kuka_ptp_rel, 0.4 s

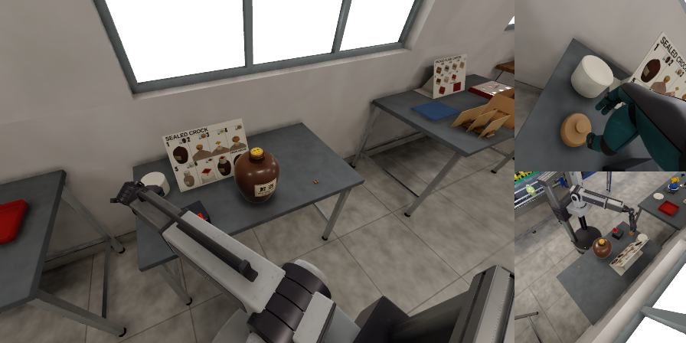R joints -12 80 166 -32 -60 61, 769 72 94, -1 0 -100, 78 -62 -1, 45, tips 15 17 122, 24 77 123, 6 77 123, -9 31 78, -19 33 70. Torso joints 622. Base. Head -42 45. Camera 15 117 885, 53 -47 -70, -67 -74 0

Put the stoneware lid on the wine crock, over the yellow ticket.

PTP_REL {A1 -0.39, A2 -3.51, A3 11.4, A4 -1.32, A5 2.74, A6 2.63}
GRIP(45.0)
